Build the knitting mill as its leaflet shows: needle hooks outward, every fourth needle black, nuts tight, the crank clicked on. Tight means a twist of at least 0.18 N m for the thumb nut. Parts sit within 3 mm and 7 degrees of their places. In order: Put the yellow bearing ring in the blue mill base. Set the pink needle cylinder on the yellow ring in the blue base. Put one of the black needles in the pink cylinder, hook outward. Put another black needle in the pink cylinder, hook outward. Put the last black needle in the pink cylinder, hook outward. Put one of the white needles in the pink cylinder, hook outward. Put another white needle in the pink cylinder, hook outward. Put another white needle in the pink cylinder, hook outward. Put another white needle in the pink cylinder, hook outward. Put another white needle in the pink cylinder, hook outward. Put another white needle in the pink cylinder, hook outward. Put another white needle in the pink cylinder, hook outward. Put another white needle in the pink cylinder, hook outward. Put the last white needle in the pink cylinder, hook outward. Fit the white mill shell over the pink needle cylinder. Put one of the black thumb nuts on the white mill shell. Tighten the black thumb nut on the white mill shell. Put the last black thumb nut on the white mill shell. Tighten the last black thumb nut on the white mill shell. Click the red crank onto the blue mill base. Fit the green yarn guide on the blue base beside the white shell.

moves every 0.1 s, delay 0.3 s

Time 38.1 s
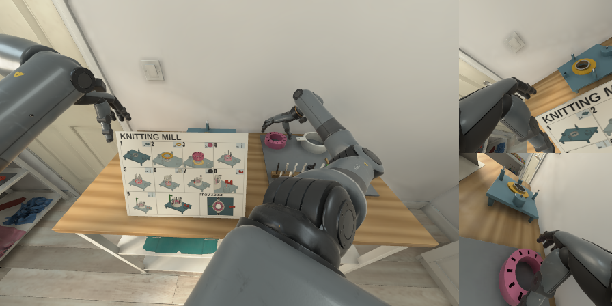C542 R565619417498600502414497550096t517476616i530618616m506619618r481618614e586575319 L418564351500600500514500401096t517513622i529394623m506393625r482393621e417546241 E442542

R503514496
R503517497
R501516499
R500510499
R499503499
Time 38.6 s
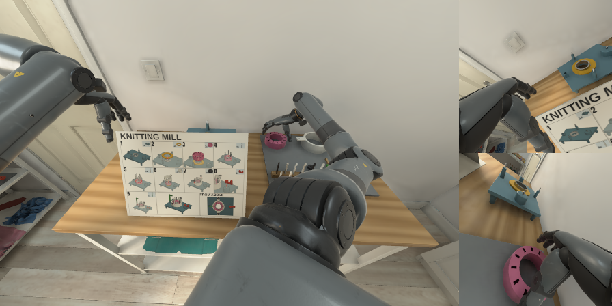C542 R566624416498600501414498550096t517476616i530618616m506619618r481618614e586577319 L418564351500600500514500401096t517513622i529394623m506393625r482393621e417546241 E442542

hold
hold
Rt500503501i500499501m500497502r500498502
Rt500509505i499493505m500491506r501492505
Rt500512506i499489507m500488507r501488507
Rt500509505i499488507m500487505r501487505
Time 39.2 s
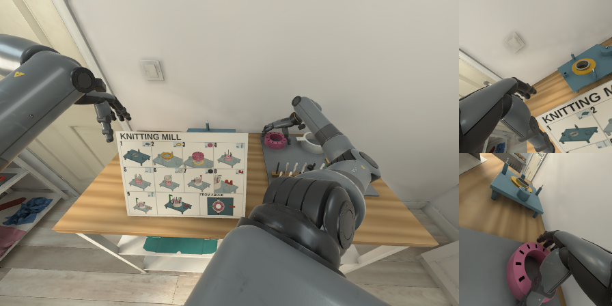C542 R566626416498600501414498550096t517476616i530618616m506618618r481618614e585578318 L418564351500600500514500401096t517513622i529394623m506393625r482393621e417546241 E442542

Rt500503501m500500499r501488502
Rt500514504i500495501m500497500r500498500
Rt500525506i500491502m500495500r500502500
R500501500500501500500t500534507i499487503m500491502
Rt500531506i499487504m500490502r500497501
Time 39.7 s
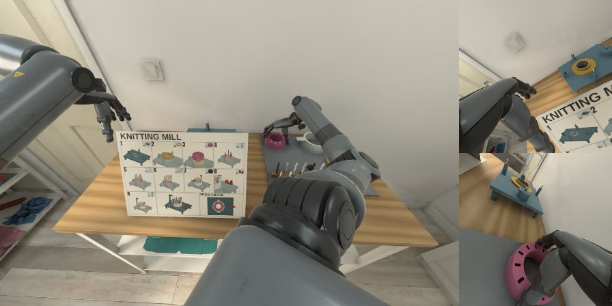C542 R566626416498600501414497550096t517483620i529610622m506611622r482604620e585578318 L418564351500600500514500401096t517513622i529394623m506393625r482393621e417546241 E442542

R500500501500500500500t501529505i499486504m500489502r500493502
Rt502528505i499486504m500488502
Ri499485504
hold
R500500499
